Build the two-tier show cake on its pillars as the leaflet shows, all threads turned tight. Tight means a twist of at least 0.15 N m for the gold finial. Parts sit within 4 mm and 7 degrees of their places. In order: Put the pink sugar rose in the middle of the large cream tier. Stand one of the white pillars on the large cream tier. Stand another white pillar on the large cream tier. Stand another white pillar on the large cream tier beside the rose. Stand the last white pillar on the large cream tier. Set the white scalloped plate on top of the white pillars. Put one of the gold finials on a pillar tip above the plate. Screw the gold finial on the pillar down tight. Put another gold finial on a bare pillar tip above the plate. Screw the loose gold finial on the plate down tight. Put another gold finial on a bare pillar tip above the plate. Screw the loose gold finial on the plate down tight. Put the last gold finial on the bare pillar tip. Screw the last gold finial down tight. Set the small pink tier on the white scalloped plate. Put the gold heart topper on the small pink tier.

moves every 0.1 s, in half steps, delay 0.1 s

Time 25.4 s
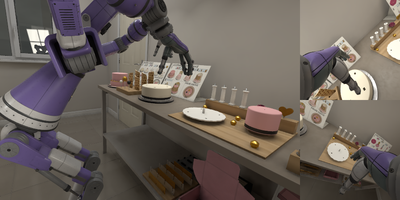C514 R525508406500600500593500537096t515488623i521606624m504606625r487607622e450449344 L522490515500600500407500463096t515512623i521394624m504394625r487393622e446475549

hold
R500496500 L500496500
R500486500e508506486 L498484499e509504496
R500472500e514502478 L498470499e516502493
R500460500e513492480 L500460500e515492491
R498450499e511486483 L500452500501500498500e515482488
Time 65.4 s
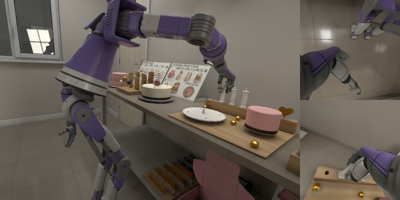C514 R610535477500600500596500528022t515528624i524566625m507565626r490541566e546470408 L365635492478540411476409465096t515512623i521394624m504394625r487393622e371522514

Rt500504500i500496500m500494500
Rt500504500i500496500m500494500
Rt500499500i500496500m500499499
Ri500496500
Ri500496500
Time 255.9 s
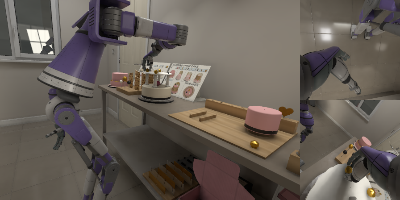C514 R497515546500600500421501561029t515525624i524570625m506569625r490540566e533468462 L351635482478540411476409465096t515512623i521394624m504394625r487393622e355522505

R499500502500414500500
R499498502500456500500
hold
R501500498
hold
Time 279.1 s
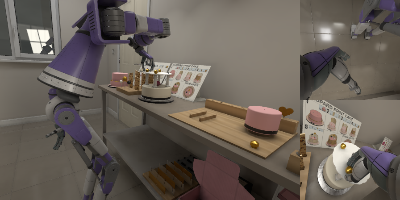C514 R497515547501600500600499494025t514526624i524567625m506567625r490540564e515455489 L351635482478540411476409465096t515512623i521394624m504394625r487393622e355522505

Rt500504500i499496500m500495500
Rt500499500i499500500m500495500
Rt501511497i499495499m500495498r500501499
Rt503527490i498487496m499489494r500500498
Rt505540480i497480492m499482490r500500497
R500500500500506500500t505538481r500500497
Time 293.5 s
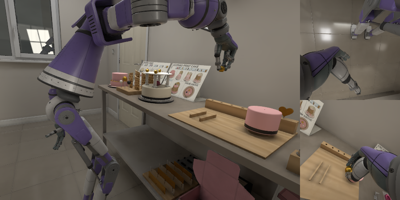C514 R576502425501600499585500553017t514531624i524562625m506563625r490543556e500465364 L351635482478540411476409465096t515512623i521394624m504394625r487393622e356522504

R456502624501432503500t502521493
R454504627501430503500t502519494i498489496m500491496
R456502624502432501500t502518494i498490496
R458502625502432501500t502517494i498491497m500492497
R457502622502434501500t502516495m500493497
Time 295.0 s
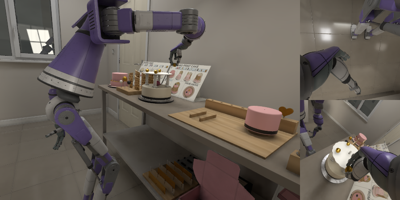C514 R541502524500600500422500562016t514531624i524562625m506563625r490543556e538456443 L351635482478540411476409465096t515512623i521394624m504394625r487393622e356522504

R472526575501460498500e455516622
R485536540500478500500e470518568
R498530511
R502514501
R500502500501500498500
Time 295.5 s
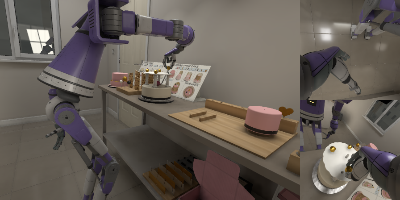C514 R535509540500600499406500535016t514531624i524562625m506563625r490543556e530460469 L351635482478540411476409466096t515512623i521394624m504394625r487393622e356522504

hold
hold
R503506495498500503500
R504512490497500508500
R501514491496500510500
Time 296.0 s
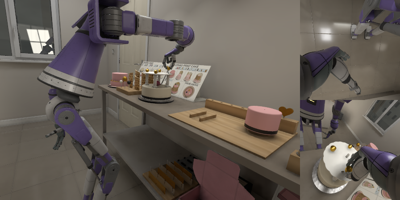C514 R535510540500600499406500535016t514531624i524562625m506563625r490543556e530461469 L351635482478540411476409465096t515512623i521394624m504394625r487393622e356522504

R500512493496500507500
R500510496
R501510498499500502500
R500512500
R499514502
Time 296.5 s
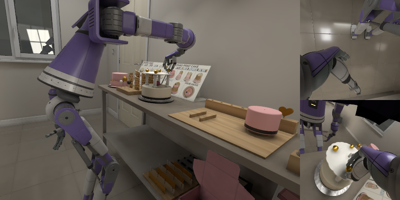C514 R535513538494600497406496535016t514531624i524562625m506563625r490543556e529464470 L351635482478540411476409465096t515512623i521394624m504394625r487393622e356522504

hold
R500502500
hold
Rt502517494i498490497
R500502500500506500500
R501502498500540500500
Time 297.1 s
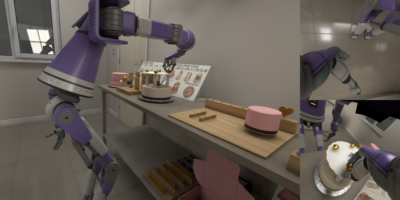C514 R535514538494600497406496535016t514531624i524562625m506563625r490543556e529464471 L351635482478540411476409465096t515512623i521394624m504394625r487393622e356522504

R501502498500574500500t502519494i498489496m500492497e544494398
R502502497500594500500m500491497
R502502497500602500500e531470392
R499502497502602501500
R499502497502586501500e507444439
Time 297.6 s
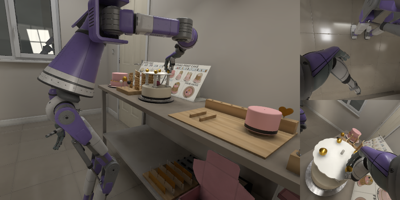C514 R535514538494600500453497588016t514531624i524562625m506563625r490543556e538458444 L351635482478540411476409465096t515512623i521394624m504394625r487393622e356522504

R501502498502570501500e497432470
R500502500502564501500
R500502500502560501500
R499504497499558502500t502518495i498490497m500492497
R499504497499558502500e495478508
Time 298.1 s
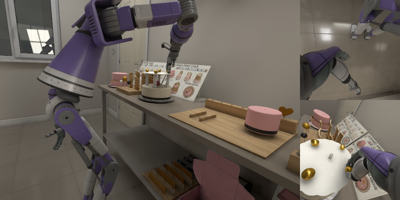C514 R535514538496600505509495600016t514531624i524562625m506563625r490543556e537444441 L351635482478540411476409465096t515512623i521394624m504394625r487393622e356522504

R498504499500558500500e506522501 Le496500500
R500504500500564500500t502516495m500493497e511548505
R500504500500586500500t502513496i498491497
R501504503500610500500t502512496i498492497m500494497
R499504502500620500500t502511497m500494498
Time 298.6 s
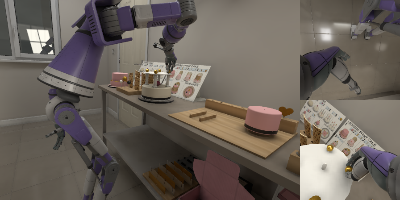C514 R535514538499600507563496578016t514531624i525562625m506563625r490543556e537446445 L351635482478540411476409465096t515512623i521394624m504394625r487393622e356522504

R499502502500622500500t502513496e466506608
R500502500498622499500t503519494i498490497m499492497
R500502500497620501500t503522492i498489496m499491496e449516609
R500502500497620501500e444520597
R500502500497622501500
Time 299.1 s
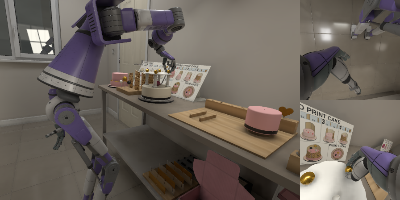C514 R535514538505600505598496480016t514530624i524561625m506562624r490543556e528448471 L350635482478540411476409465096t515512623i521394624m504394625r487393622e356522504

R499502502497616501500
R498504499497606501500e440542571
R498502499497568501500
R498502499499528502500t505521493m500491497
hold
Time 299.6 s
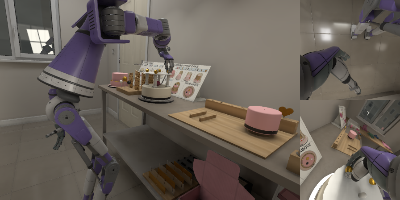C514 R535515539507600498540495409016t514531623i524562625m506563624r490543556e513457490 L351635482478540411476409466096t515512623i521394624m504394625r487393622e356522504

R499502497t504518494i498490497m500492497
Rt503515495i498492497m500493497
R499502497500494500500t501506498i499497499m500497499
R499502497500484500500t499500500i500501500m500501500
R501502498499450502500t499499500m500502500e532492468
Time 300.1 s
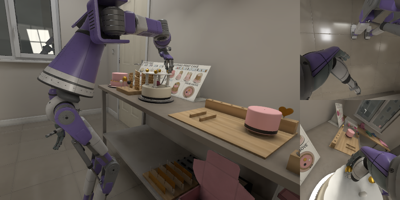C514 R535515538507600499541496409017t515530624i524562625m506563625r490543556e514457490 L351635482478540411476409466096t515512623i521394624m504394625r487393622e356522504

R500502500499414502500t499499500i500502500m500503500e544464447
R501500498501392503500t500498500i500502500m500503500
R499500497501386503500t500497500i500504500m500504500
R499500497499384502500t500497500m500503500
R501500498499382502500m500501500
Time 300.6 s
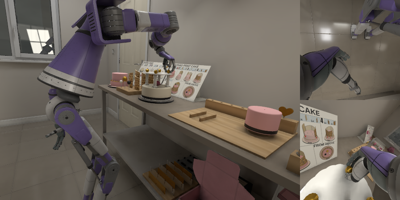C514 R535515538505600503592496462024t514527624i524565625m506567625r490543556e525449476 L351635482478540411476409466096t515512623i521394624m504394625r487393622e356522504

R501498498499382502500t500499500i500502500m500501500r500498504e544484398
R500500500499382502500r500497506
R500498500499384502500r500497507e530498403
R501502498499388502500i499501500r500499506
R502498501499402502500
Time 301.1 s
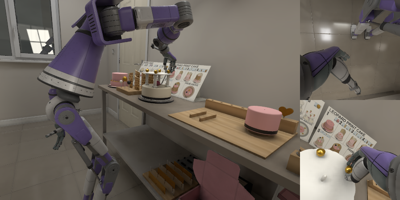C514 R535515538500600503576498564029t514525624i524569625m506569625r490540561e536446450 L351635482478540411476409465096t515512623i521394624m504394625r487393622e356522504

R503500502499416502500r500501503e507506462
R503500502500426500500
R503500502500428500500
R502500501500428500500
R502498501500430500500e507574504
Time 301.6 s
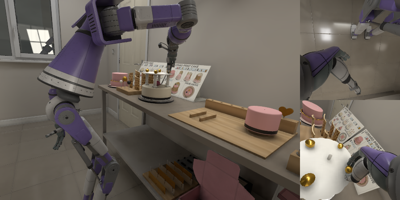C514 R535515538499600501509499600029t514525624i523569625m506569625r490540566e538450441 L351635482478540411476409465096t515512623i521394624m504394625r487393622e356522504

R500500500501424498500e503596518
R500502500499410497500e492592547
R502502501499396497500
R499502502501386498500
R499498502501388498500
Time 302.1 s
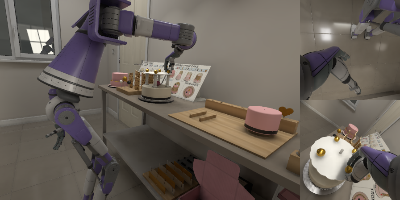C514 R536515538499600500437500578029t514525624i523569625m506569625r490540566e537469450 L351635482478540411476409465096t515512623i521394624m504394625r487393622e356522504

R497498501501430498500
R497498501
hold
R500500500498500499500
hold
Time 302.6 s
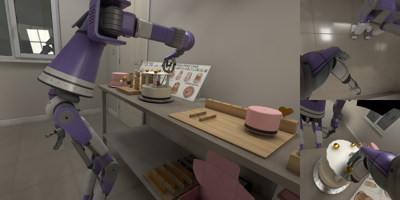C514 R535515538499600501407499536029t514525624i523569625m506569625r490540566e531469466 L351635482478540411476409465096t515512623i521394624m504394625r487393622e356522504

hold
Rt501501500i500498500m500498500
Rt501504500i500496500m500496500
Ri500496500
Ri500496500m500496500
